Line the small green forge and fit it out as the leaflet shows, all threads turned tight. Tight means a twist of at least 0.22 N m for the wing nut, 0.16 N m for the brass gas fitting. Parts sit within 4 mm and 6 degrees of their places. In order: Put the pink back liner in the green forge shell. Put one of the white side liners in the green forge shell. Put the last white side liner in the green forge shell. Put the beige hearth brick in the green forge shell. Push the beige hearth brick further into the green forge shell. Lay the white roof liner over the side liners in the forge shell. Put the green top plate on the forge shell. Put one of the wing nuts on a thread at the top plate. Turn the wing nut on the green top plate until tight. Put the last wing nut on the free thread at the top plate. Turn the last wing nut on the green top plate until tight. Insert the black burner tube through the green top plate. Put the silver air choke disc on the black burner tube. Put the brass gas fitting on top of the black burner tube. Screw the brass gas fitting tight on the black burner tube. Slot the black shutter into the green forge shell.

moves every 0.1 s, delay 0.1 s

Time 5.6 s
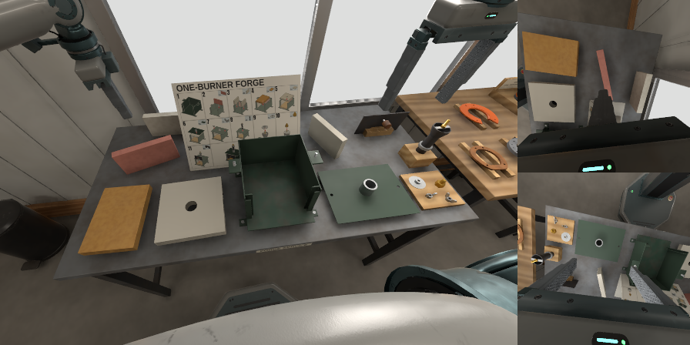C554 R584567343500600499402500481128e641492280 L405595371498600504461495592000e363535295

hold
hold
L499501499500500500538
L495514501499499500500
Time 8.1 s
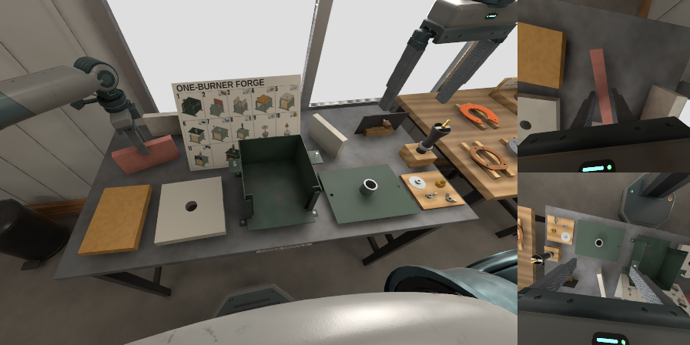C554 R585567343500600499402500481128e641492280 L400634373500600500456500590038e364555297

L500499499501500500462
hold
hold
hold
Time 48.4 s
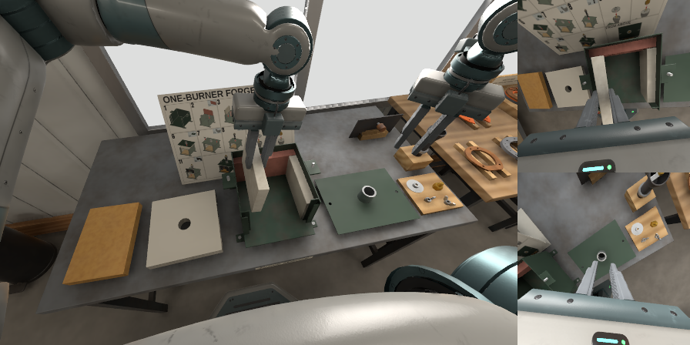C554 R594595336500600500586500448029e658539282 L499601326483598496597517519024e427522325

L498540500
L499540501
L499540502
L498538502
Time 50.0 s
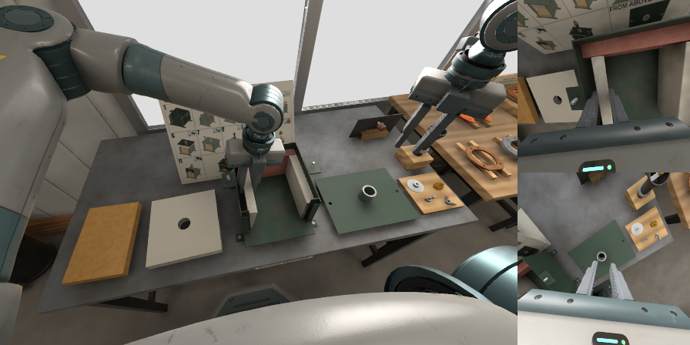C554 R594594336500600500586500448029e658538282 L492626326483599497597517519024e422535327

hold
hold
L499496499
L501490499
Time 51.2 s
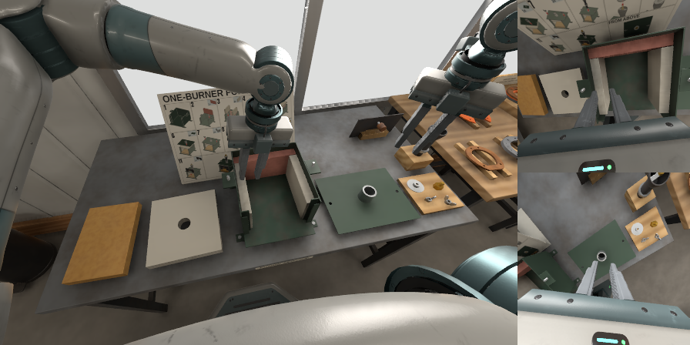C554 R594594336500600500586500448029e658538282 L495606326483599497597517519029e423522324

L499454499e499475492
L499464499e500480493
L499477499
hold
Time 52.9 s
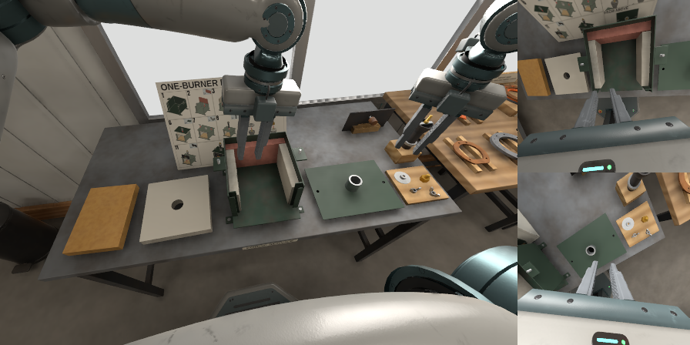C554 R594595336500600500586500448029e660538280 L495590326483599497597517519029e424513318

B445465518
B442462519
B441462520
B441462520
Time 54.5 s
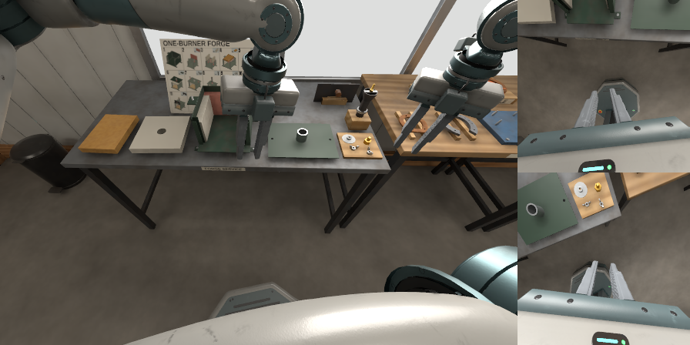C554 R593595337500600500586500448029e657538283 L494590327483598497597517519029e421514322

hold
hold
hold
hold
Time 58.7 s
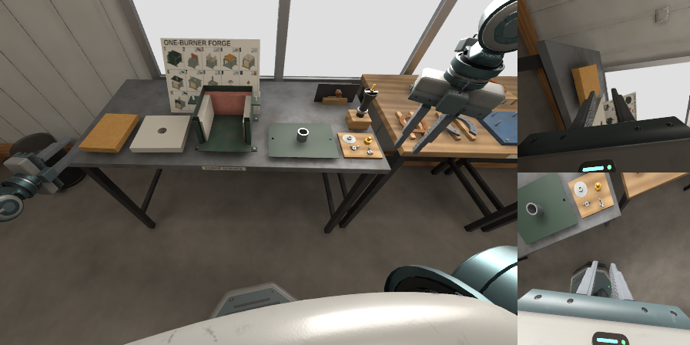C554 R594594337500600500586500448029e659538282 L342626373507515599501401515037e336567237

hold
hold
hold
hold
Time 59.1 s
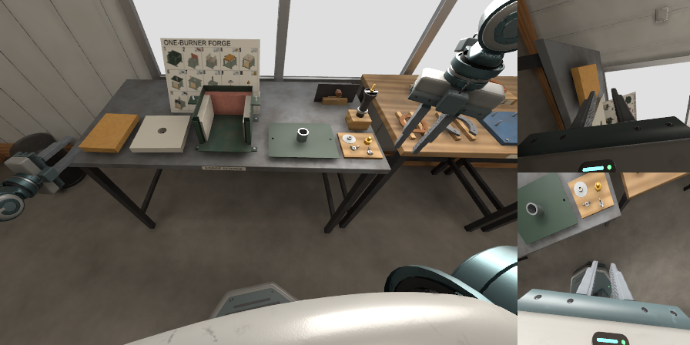C554 R594594337500600500586500448029e659538282 L343626374507515599501401515037e336567237

L500512504
L501524509
L501534513e508517529
L501536515
L501536515500500501500
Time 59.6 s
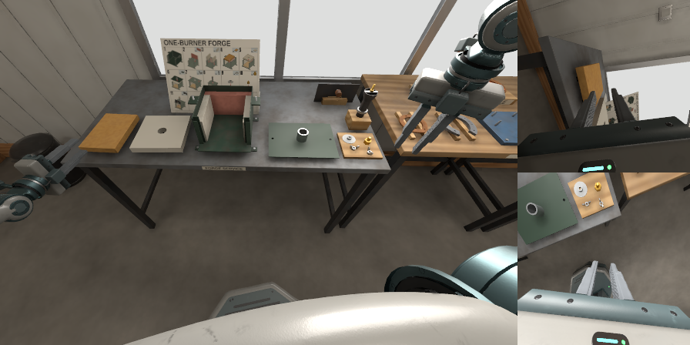C554 R594594337500600500586500448029e659538282 L343634377507515599500401515037e338572245

L501533515
L501526515
L501518515
L501509516
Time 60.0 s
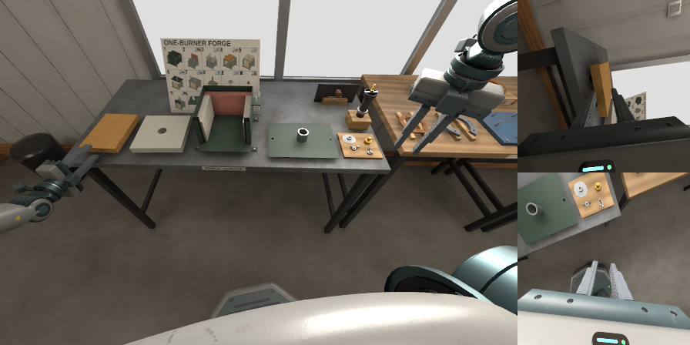C554 R594595337500600500586500448029e659538282 L343645382507515599501401515037e342578253

L501503517
L502502519
L502502520
L502502515
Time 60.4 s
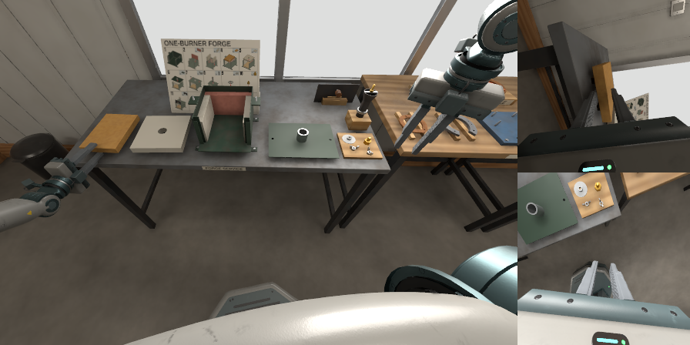C554 R594595337500600500586500448029e659538283 L343646388507515599501401515036e344580259

L501501509
hold
hold
hold
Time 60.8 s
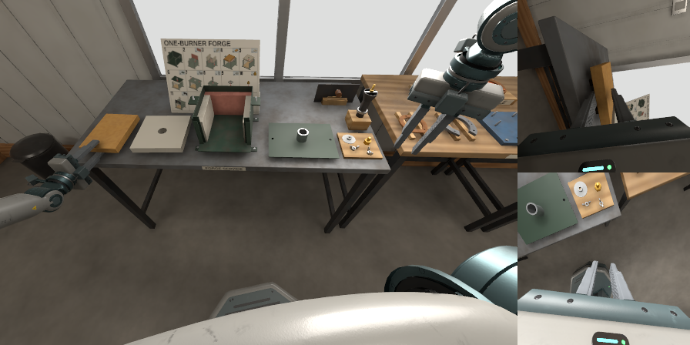C554 R594595337500600500586500448029e659538283 L343646391507515599501401515036e345581260

L501501502500500500464
hold
L501500503
hold
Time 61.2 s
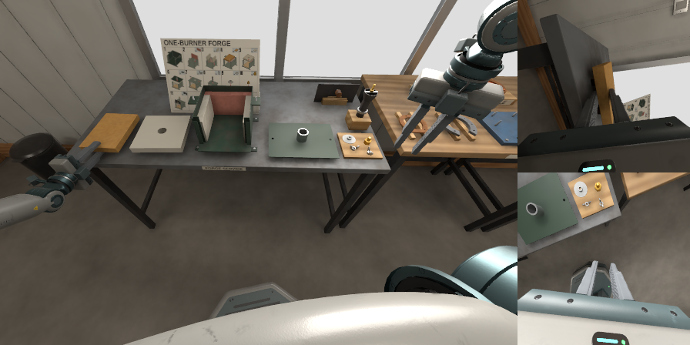C554 R594595337500600500586500448029e659538282 L344647391507515599501401515028e345581260

hold
hold
hold
L500494495503500500500
L500492489507500500500
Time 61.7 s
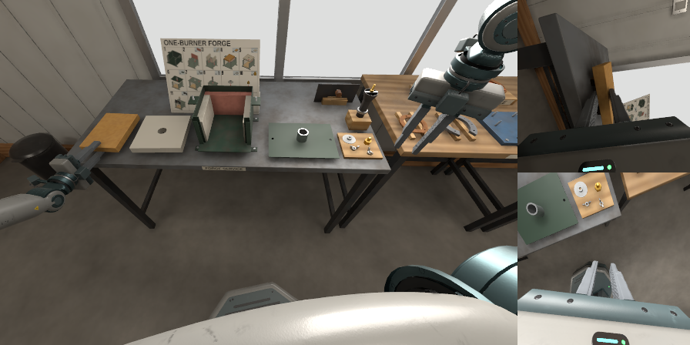C554 R594595337500600500586500448029e659538282 L344647391507514599501401514028e345581260

L499491482509500500500
L498493476507500500500
L498493473506500500500
L498495473505500500500
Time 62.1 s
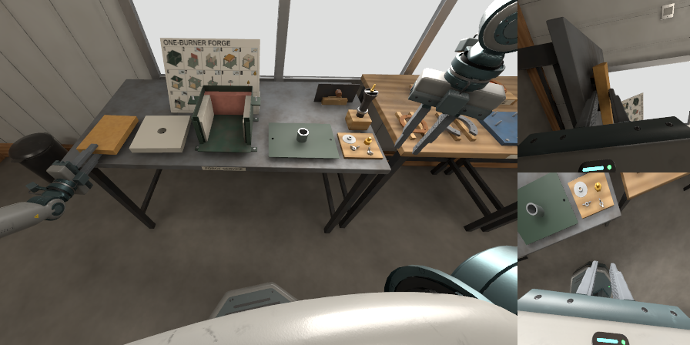C554 R594595336500600500586500448029e659539282 L344646384507506600500400506026e344583255

L498495473505500500500e495499487
L498497475505500500500
L499500483
L499502491
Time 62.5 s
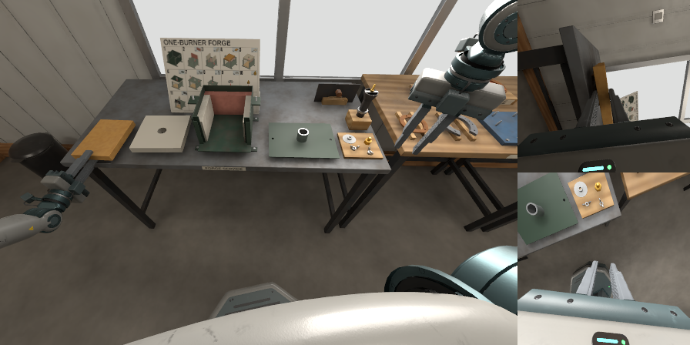C554 R594594336500600500586500448029e659538282 L343646376507501600500400501025e343583251

L500501498
hold
hold
hold
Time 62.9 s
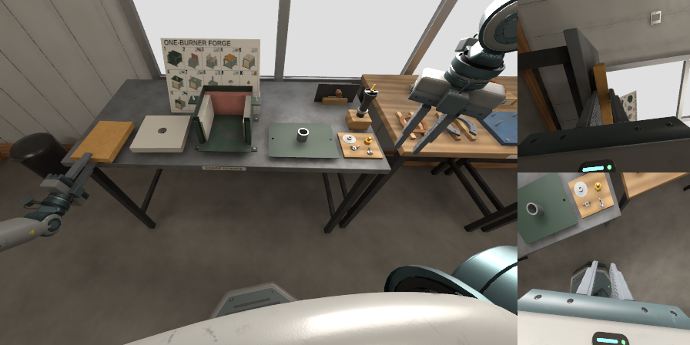C554 R594594337500600500586500448029e659538282 L343646376507500600500400500025e343584252

hold
L500499500500500500510
L500499500500500500504
hold
hold
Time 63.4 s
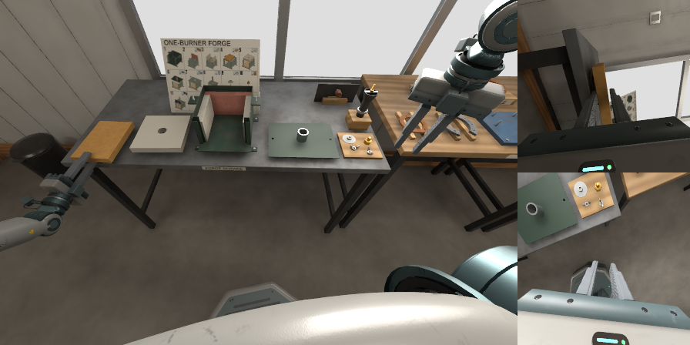C554 R594594337500600500586500448029e659538282 L343646377507500600500400500029e343584252

L501500503
L501499510
L502499517
L502499521
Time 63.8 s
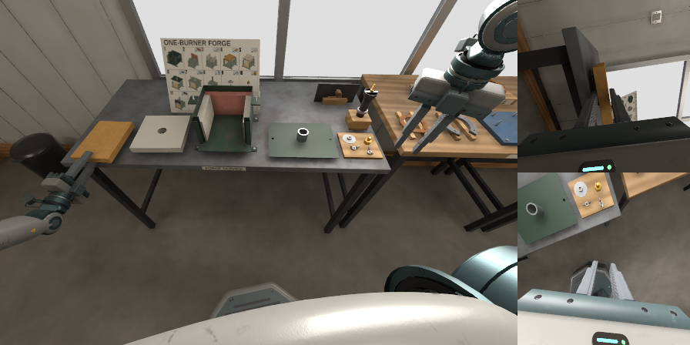C554 R594594337500600500586500448029e659538282 L343646380507500600500400500029e344585254

L502499518
hold
L501498504
hold
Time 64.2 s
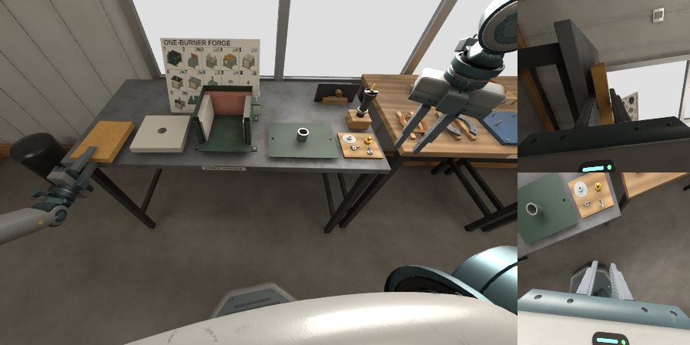C554 R594594337500600500586500448029e659538282 L343647384507500600500400500029e346586257

hold
hold
L500499499500500500471
hold
hold
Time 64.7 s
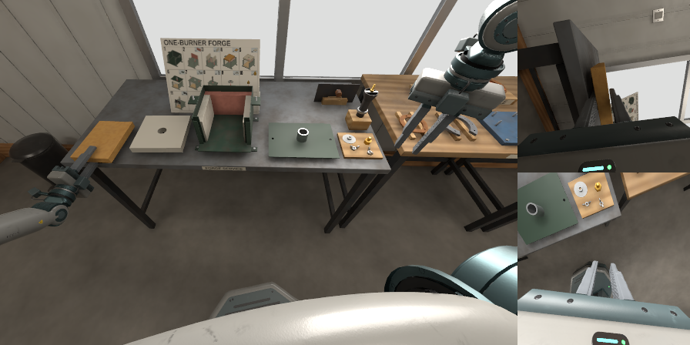C554 R594594337500600500586500448029e659538282 L343646384507500600500400500024e346586257

hold
hold
hold
hold
L500490500
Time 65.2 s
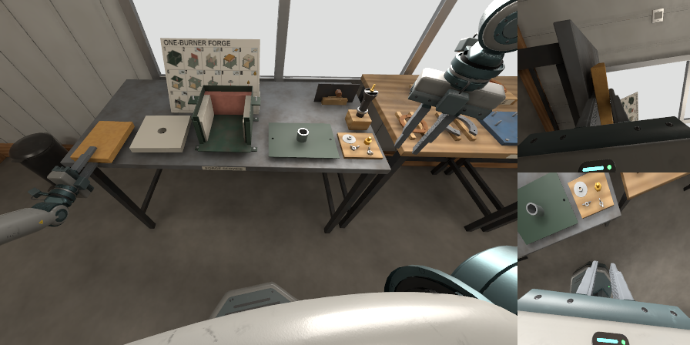C554 R594594337500600500586500448029e659538282 L343646384507500600500400500025e346586257

L500482500
L500474500
L500469499
L501472499
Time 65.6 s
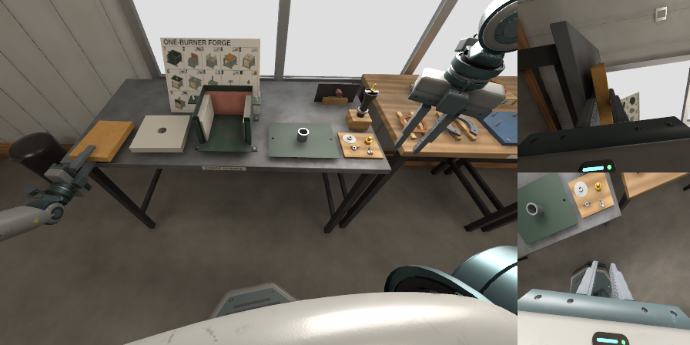C554 R594594336500600500586500448029e660538282 L344644384507506600500400506025e343580253

L501476500
hold
hold
hold
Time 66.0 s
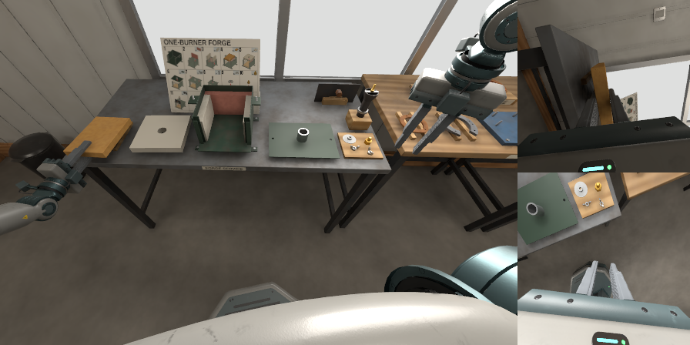C554 R594594336500600500586500448029e659538282 L344639384507505600500400505025e343579252

hold
L512486494505499500500
L524481487
L540481479506498500500e496500487
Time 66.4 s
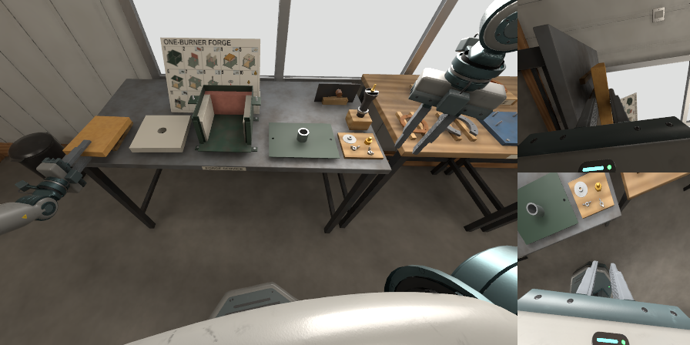C554 R595594336500600500586500448029e660538281 L346637382506505600500400505025e342578250

L549485474e497502488
L556491472506499500500e499506491
L557493471505499500500e500507493
L558493471506499500500e502510497
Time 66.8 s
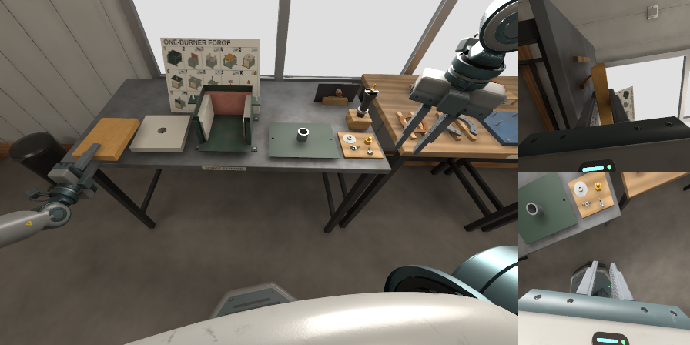C554 R594594336500600500586500448029e659538282 L363635374503503600501400503025e340577244

L557493471506499499500e504513500
L558493471506499499500e505515503
L558492471506499500500e506516506
L558493471506499500500
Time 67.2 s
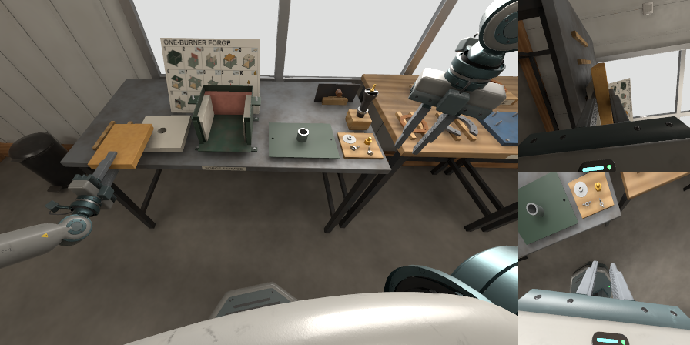C554 R594594336500600500586500448029e659538282 L381634364499502600500400502025e341580244

L559493471506499500500
L559494472
L560493473506500500500
L561493476506500500500e518532520
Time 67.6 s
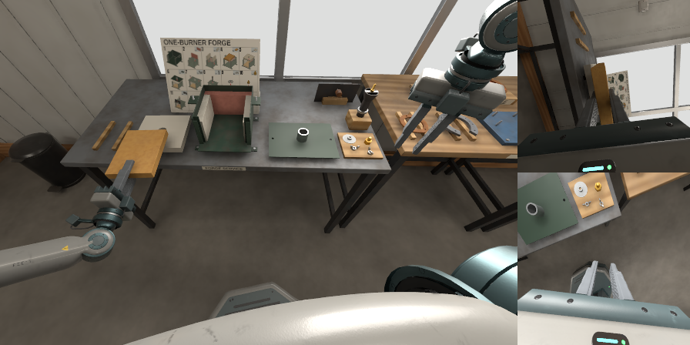C554 R594594336500600500586500448029e659538282 L400634354497501600500400501025e343588247

L562493479e522535525
L563494483505500500500e526537529
L563495487e531540529
L564495491e535541531
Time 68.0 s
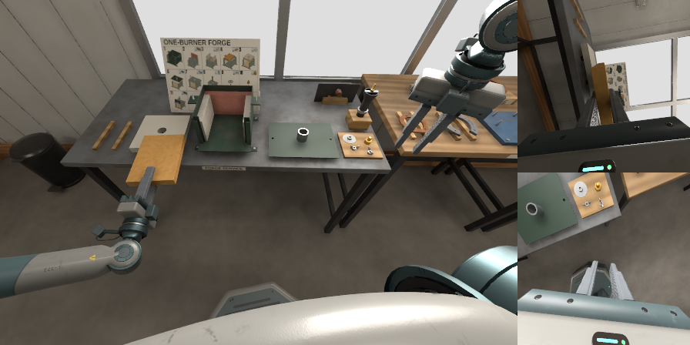C554 R594594336500600500586500448029e659538282 L420634348495501600501400501025e351599255

L564495495e538540532
L563495497e542539532
L561496499e544538530
L558498499507501499500e545536527
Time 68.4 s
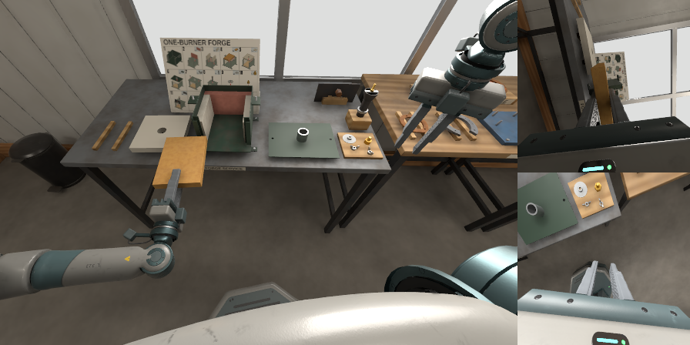C554 R594594336500600500586500448029e659538282 L441634347495500600501400500025e364612266

L553502500e544533523
L548504500508502499500e542528520
L543507500
L541509501
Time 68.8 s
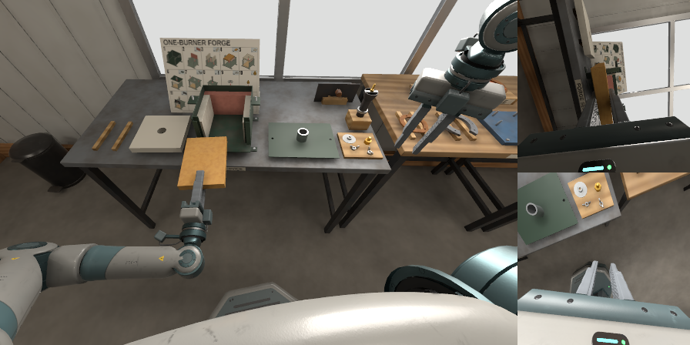C554 R594594336500600500586500448029e659538282 L458637347496497600500400497025e378622273

L537508501
L526504500
hold
L503496499
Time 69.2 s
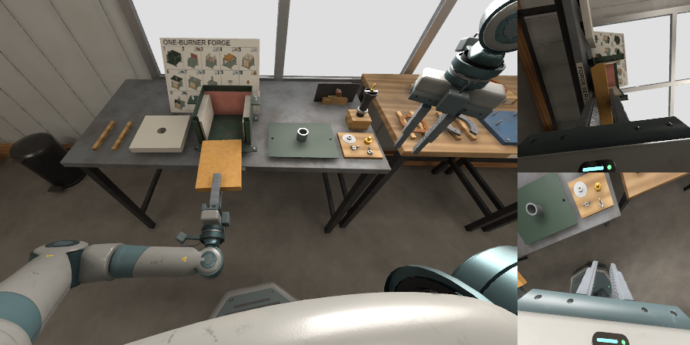C554 R594595336500600500586500448029e658538282 L468641348497497600500400497025e386628275

hold
L499495499505499500500
Le503499504
hold
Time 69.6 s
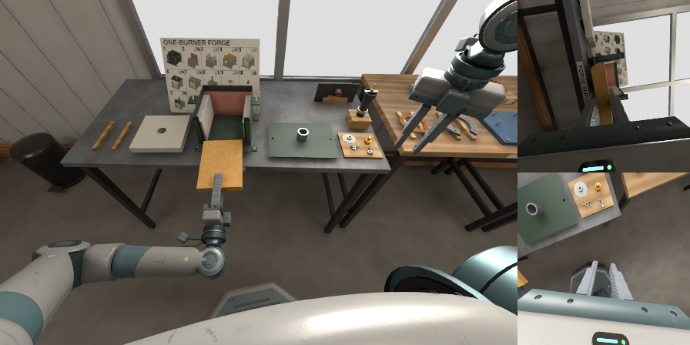C554 R594594336500600500586500448029e659538282 L468641348496497600500400497025e387628275

hold
L499495499505500500500
L499496504
L498497513503500500500
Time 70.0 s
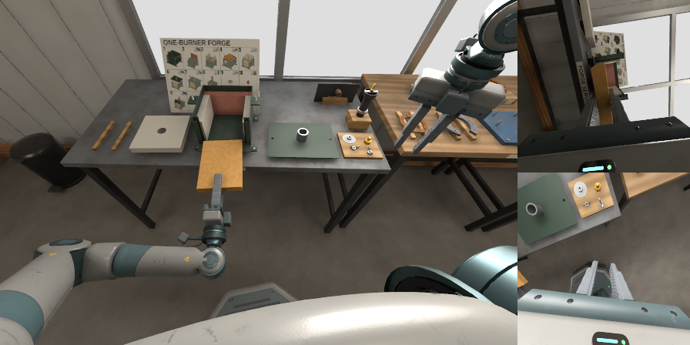C554 R594595336500600500586500448029e659538282 L468641348496497600500400497025e387628276

L498497519502500499500
L499496519
L500495513504500500500
L504495506
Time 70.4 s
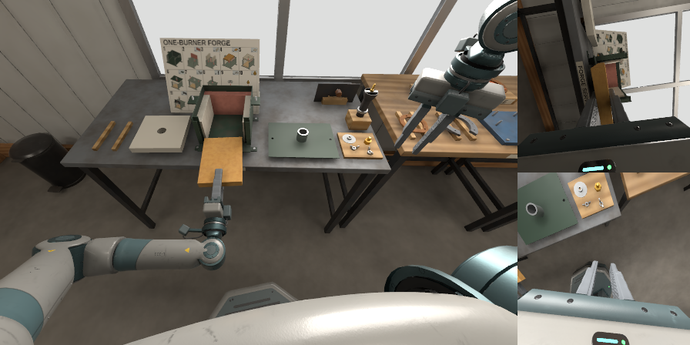C554 R594595336500600500586500448029e659538282 L468642354496499600500400499025e387626278

L503494502505501500500
L501494502505502500500
L496494503505503500500
L494494505505504500500
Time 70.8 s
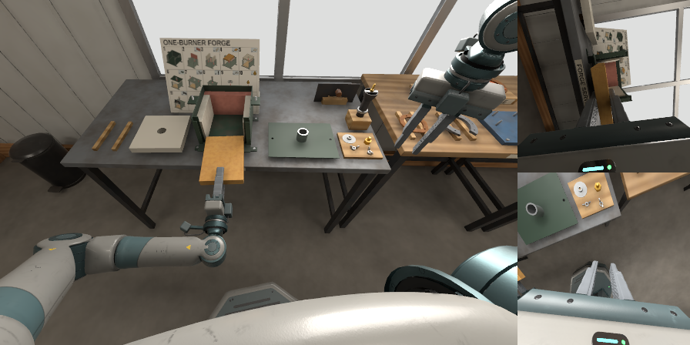C554 R594595336500600500586500448029e659538282 L468642356498499600500400499025e387625278

L494494505505504500500
L494494505505504500500
L495495503
hold
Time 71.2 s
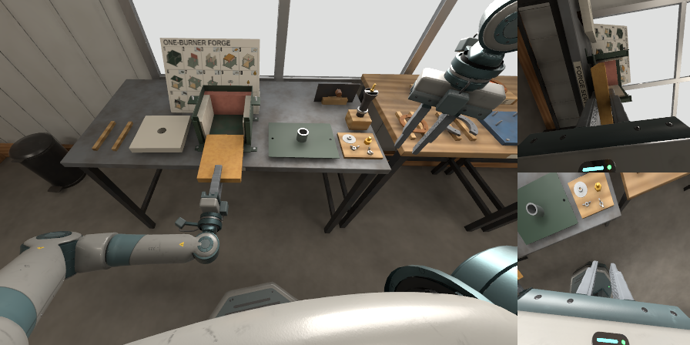C554 R594595336500600500586500448029e659538282 L466642357503499600500400499025e383622278

L498495500
hold
L499494499505500499500
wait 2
L499495510
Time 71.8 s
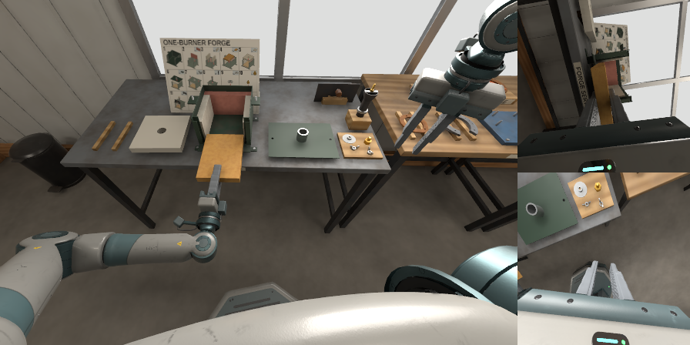C554 R594595336500600500586500448029e659538282 L466642358504499600500400499025e382622278

L499495521e503492513
L499495531e505490517
L500495533e505490518
L500495532e507494514
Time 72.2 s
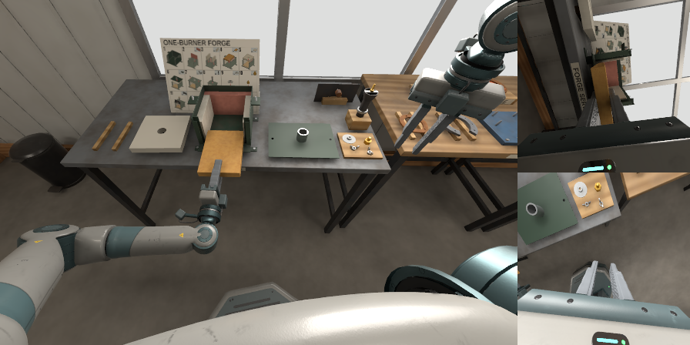C554 R594595336500600500586500448029e659538282 L466642366504499600500400499025e384619283

L500494531e508495513
L499494532e508495513
L499495530e508495512
L499498521504499500500e507498508
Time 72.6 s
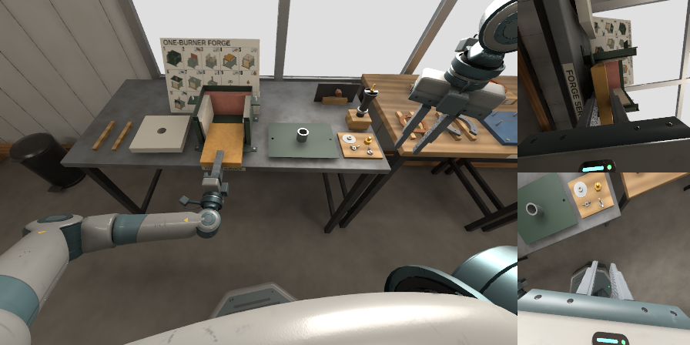C554 R594595336500600500586500448029e659538282 L466642377504499600500400499025e386616288

L501500511e505500504
L500499503503500500500e503502501
Le501502499
hold
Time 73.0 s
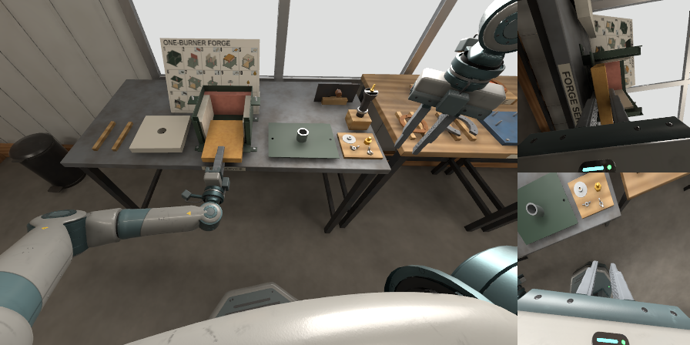C554 R594595336500600500586500448029e659538282 L466643381504499600500400499025e387616289

hold
L500500499499500500510
L500500499499500500508
L499502496
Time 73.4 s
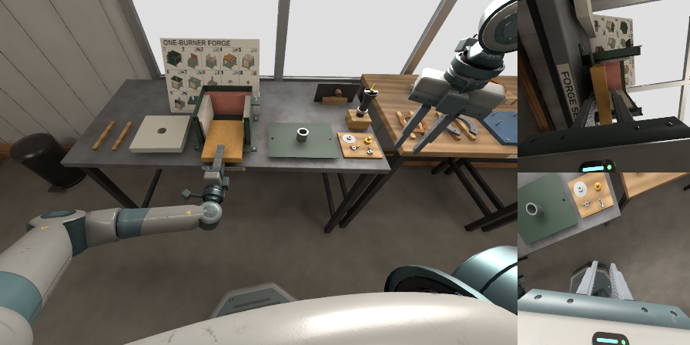C554 R594595337500600500586500448029e659538282 L466643381504500600500400500035e387616289

L499502484
L498501470
L498499460
L498498458
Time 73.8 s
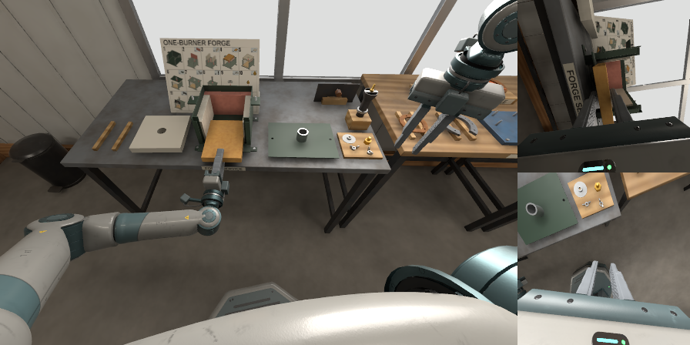C554 R594595337500600500586500448029e658538282 L466643373504500600500400500033e385618285

L498498468e494506488
L499496481
L502489492
L504482499
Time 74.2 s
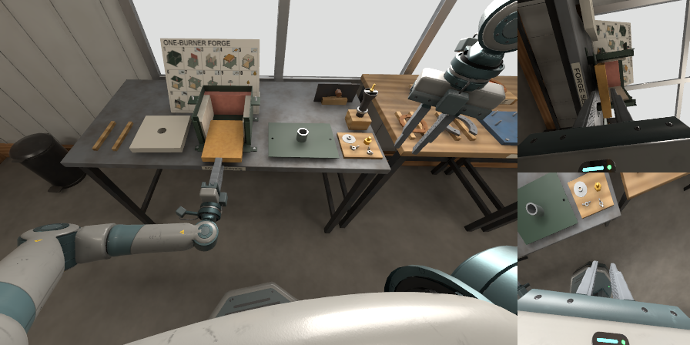C554 R594595337500600500586500448029e659538282 L466642365504500600500400500033e383619282

L504484511
L502490523e505491514
L501496532e508490517
L501498536e509490518
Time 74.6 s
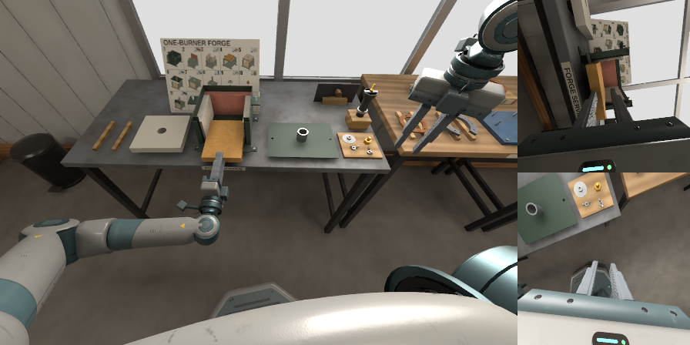C554 R594594337500600500586500448029e659538283 L467638371504500600500400500033e384617286

L500498540e510491517
L500499540e510491517
L500498532
L499499522
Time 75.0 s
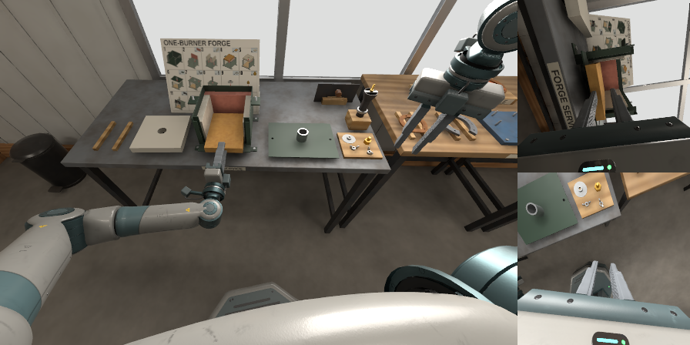C554 R594595337500600500586500448029e658538283 L468638383504500600500400500033e388615291

L499499512
hold
hold
hold
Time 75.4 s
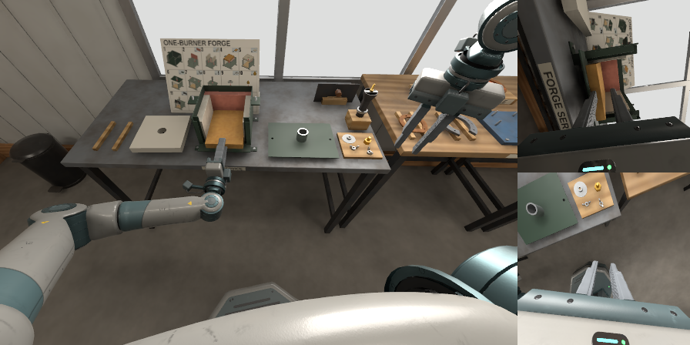C554 R594594337500600500586500448029e658538283 L468638386504501600500400501033e388614293

L499497490
L499492479
L500477474e490496496
L500459478e489487502
L501440483e489479509
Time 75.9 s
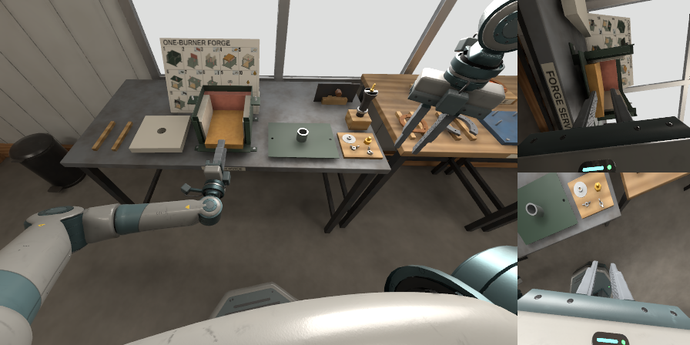C554 R594594337500600500586500448029e659538282 L468634380504501600500400501033e385613291

L502430485e490474513
L503423484e492471516
L503421483e495469519
L503423482e499470520
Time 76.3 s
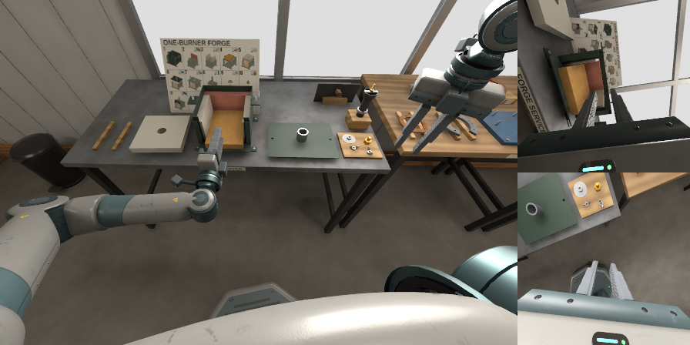C554 R594595337500600500586500448029e659538282 L468611375504501600500400501033e382603296

L503430482e502471520
L502448483
L501467486
L500485490
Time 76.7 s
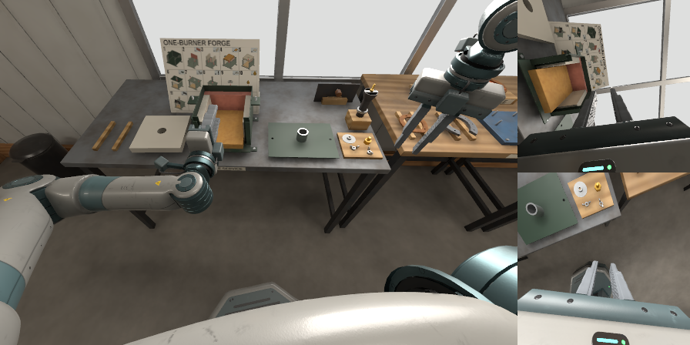C554 R594595337500600500586500448029e658538282 L470590369504501600500400501033e382595301

hold
hold
hold
L500499499
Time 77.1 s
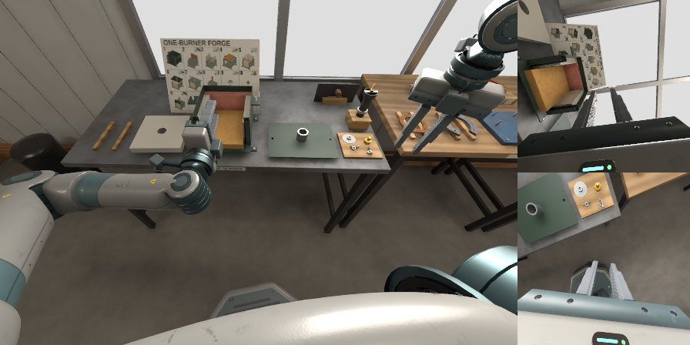C554 R594595337500600500586500448029e658538282 L470587368504500600500400500033e383595301

hold
L499499499
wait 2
B503499500
L499499498 B512498500
B524495499
